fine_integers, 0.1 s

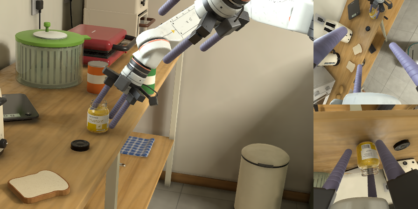R 653 -355 45, 50 -3 -87, -38 89 -25, 69. L 555 20 358, 39 -63 -67, -92 -27 -29, 116. Camera 808 1031 573, -20 -92 -33, -98 18 8
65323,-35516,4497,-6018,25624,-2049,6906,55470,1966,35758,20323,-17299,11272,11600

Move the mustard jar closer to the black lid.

65308,-35393,4064,-6013,25593,-2029,6000,55436,1922,35805,20312,-17299,11297,11600
